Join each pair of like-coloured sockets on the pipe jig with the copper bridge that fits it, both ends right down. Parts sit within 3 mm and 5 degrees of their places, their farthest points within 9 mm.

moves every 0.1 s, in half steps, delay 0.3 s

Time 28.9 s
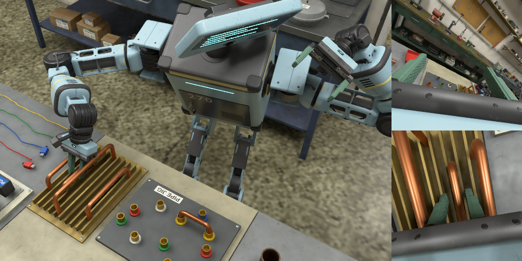C545 R406757455480593469415499553034e382710540 L575649443436506424429457556110e656706471

hold
hold
hold
hold
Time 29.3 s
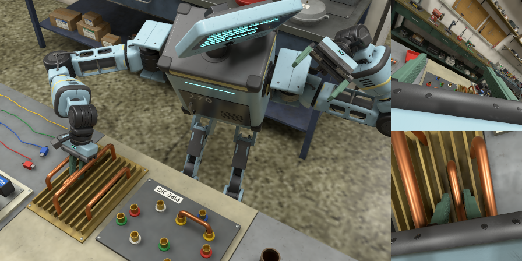C545 R406758455480593468415499553020e382711541 L575648443436506424429457556110e656706471

hold
R500484500
R500464500
R500434500
R502410500
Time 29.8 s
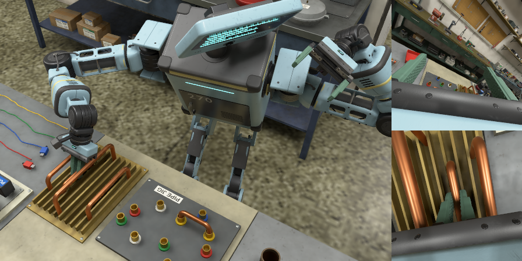C545 R406758455480593469415499553014e382711541 L575649443436506424429457556110e656706471

R511396493
R525398486e507460463
R550418470500500498500
R570442454
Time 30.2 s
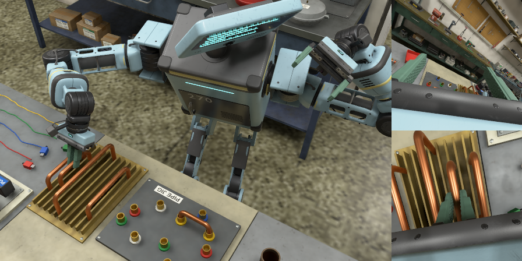C545 R406742455480593468415499553014e382707539 L575648443436506424429457556110e656706471

R585472442
R593490438498500500500
R597500437498500498500
R597500437e555488413
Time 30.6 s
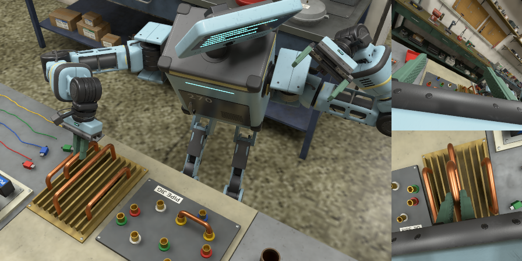C545 R417726447480593468415500553014e385700527 L575648443436506424429457556110e656706472

R595504438498500498500e559488419
R593510438e565492422
R589530440
R583550445498500498500
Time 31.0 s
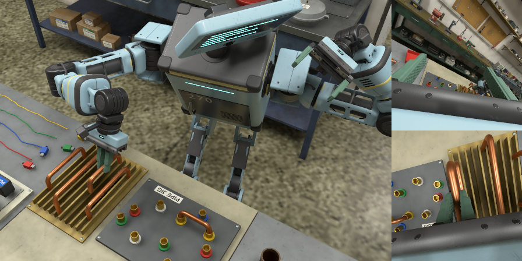C545 R438726433481593468415501553014e396698506 L575648443436506424429457556110e656706471

R576570451
R568574456
R551560465
R534542477
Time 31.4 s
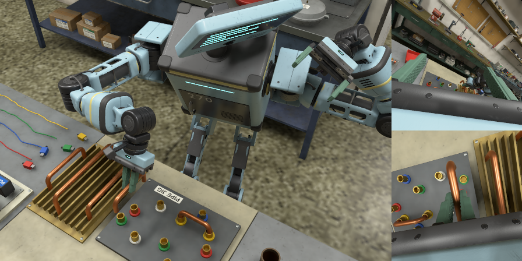C545 R457734421482593467415502553014e410699491 L575649443436506424429457556110e656706471

R517522488
R506506497500500498500
hold
hold
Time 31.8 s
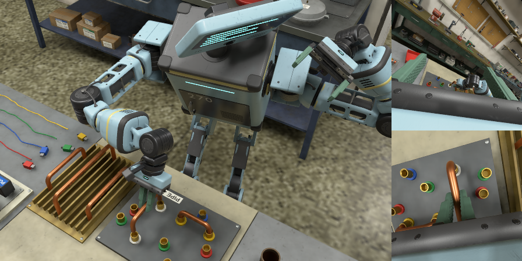C545 R467746414482593467415502553014e420705483 L575649443436506424429457556110e656706471

R496506500
R494510499500498500500
R496514498
R498516498
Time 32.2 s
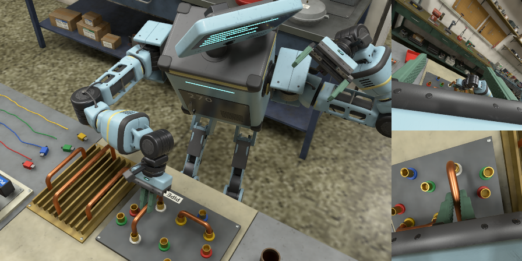C545 R467746414483593467415503553014e420706483 L575649443436506424429457556110e656706471

R500516500
R500516500
R500518500
R500528500
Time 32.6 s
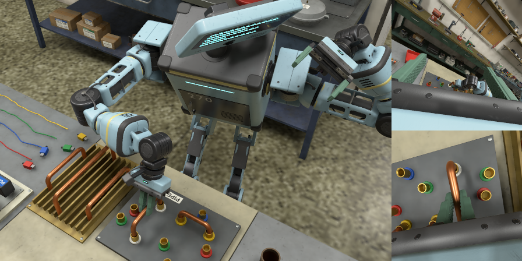C545 R466749414483593467415503552014e419707484 L575649443436506424429457556110e656706471

R500538500
R498536500
R498538500
R498536500
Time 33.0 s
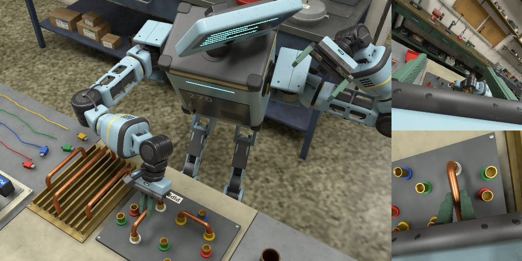C545 R466752414483592466415504553014e419709484 L575648443436506424429457556110e656706471

R498536500
hold
hold
R498522500
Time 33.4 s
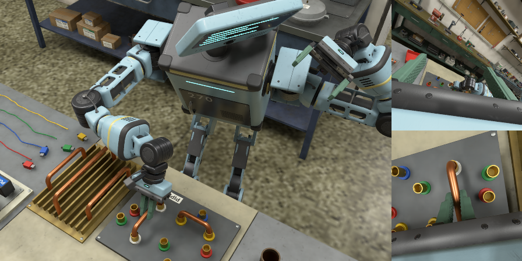C545 R466754414483592465415504552014e419710484 L575648444436506424429457556110e656706471

R498508500
R498504500
R498502500504500500520
hold
hold
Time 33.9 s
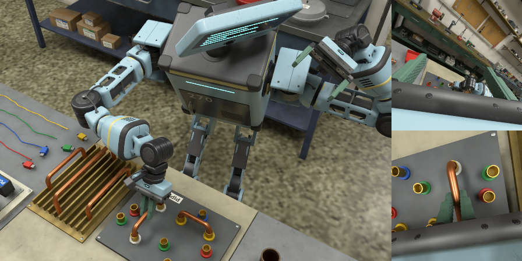C545 R466754414483592465415504553014e419710484 L575649443436506424429457556110e656706471

hold
hold
hold
R500486500
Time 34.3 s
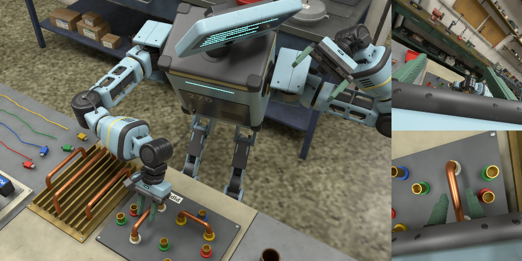C545 R466754414483593466415503553034e419710484 L575648443436506424429457556110e656706471

R498470502
R491452507498500502500
R479444516496500504500
R455456532493500507500e456472530
R432478546489500509500
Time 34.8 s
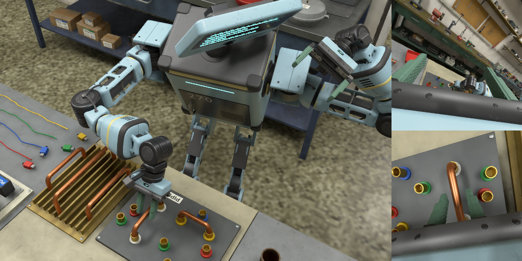C545 R466751414483593466415503553034e419709484 L575648443436506424429457556110e656706471

R417490555485502513500
R411494560483502514500
R413498560485500513500
R420502555487500513500
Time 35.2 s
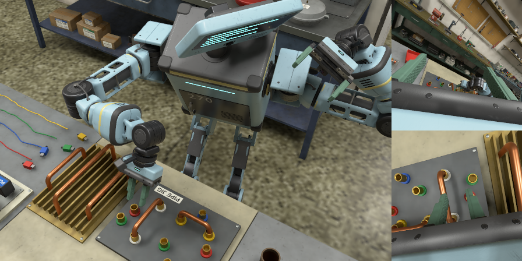C545 R459743419479590463415502552034e410704490 L575649443436506424429457556110e656706471

R443508539491500509500
R464516523494500505500
R483512510e488500519
R494506505500502502500
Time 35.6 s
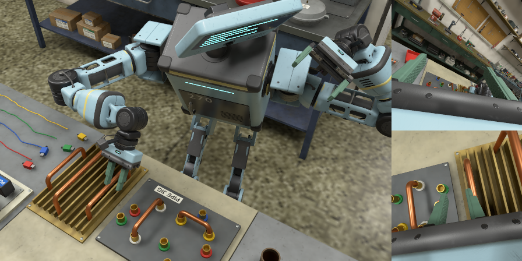C545 R441741431471583452415500553034e396705506 L575648443436506424429457556110e656706471

hold
R502500500500500500500
hold
R500508498
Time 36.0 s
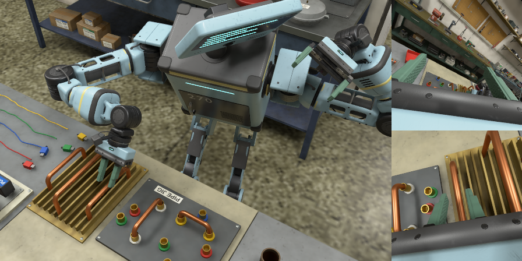C545 R434744436467580449415499553034e392706512 L575649443436506424429457556110e657706472

R500516498
R500528498
R500536498
R498532500
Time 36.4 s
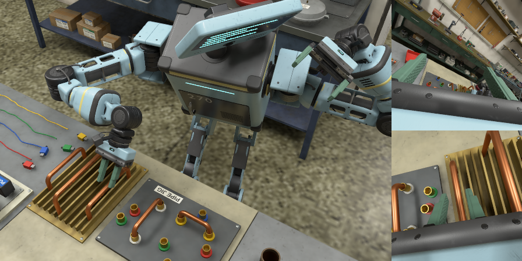C545 R434745436467580449415499553034e392706512 L575648443436506424429457556110e657706472

R500520500
R500510500
hold
hold
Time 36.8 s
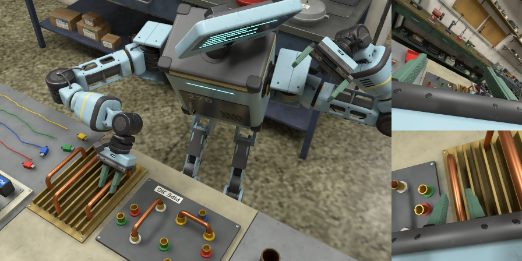C545 R434751436467580449415499553034e392709512 L575649443436506424429457556110e657706472

R500500500500500500466
hold
hold
hold
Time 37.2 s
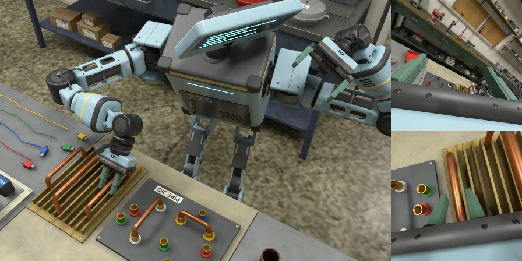C545 R434752436467580449415499553034e392710512 L575649443436506424429457556110e657706472

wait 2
R500486500
R500466500
R504438498
R513420493e509456485
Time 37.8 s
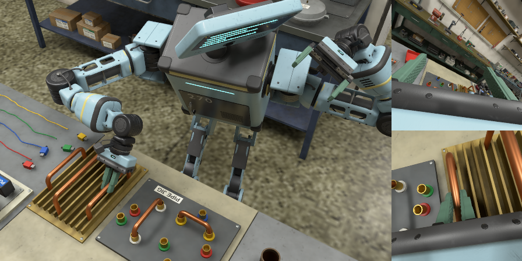C545 R434752436467580449415499553014e392710512 L575649443436506424429457556110e657706472

R534424481
R555442467
R576470455500500500500
R590488446
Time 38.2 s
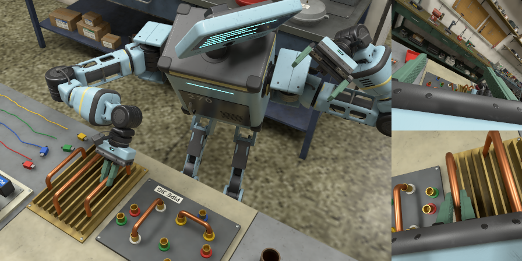C545 R435741435468580449415499553014e393704510 L575648443436506424429457556110e656706471

R595498441e578490423
R595500441498500498500e580492431
R597498443e587492436
R597500443
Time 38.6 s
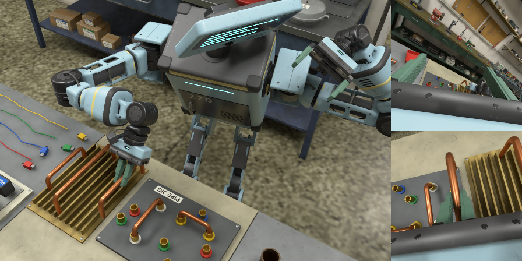C545 R450733426468580449415499553014e405700496 L575649443436506424429457556110e656706471

R595498441
R593502444
R592512446
R584526451498498498500
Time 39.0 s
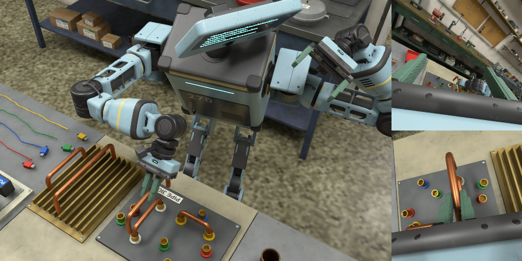C545 R471733413468580449415500553014e424698481 L575648443436506424429457556110e656706471

R561534463
R536532477
R515520489
hold
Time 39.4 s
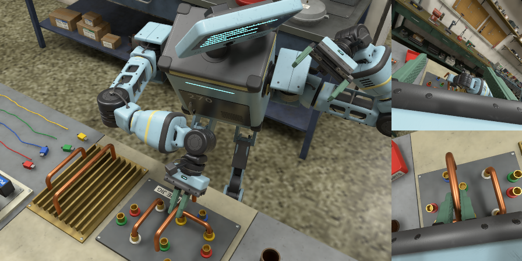C545 R490736401468580449415500553014e445699473 L575649443436506424429457556110e656706471

hold
hold
R498504498
R496510496
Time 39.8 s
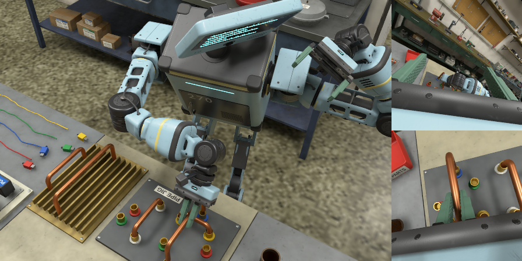C545 R495741398469580448415501553014e450702472 L575649443436506424429457556110e656706471

R496512498500502502500
R498512500
R500512502500500500500
R500514500
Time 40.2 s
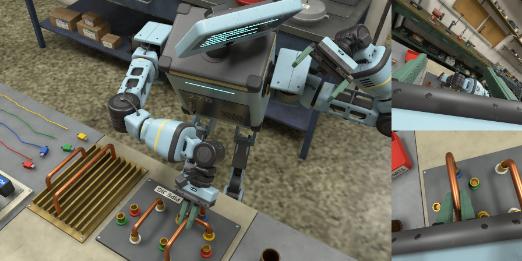C545 R494742397469580448415501553014e450702472 L575649443436506424429457556110e656706471

R500518500
R500526500
R500530500
R500534500
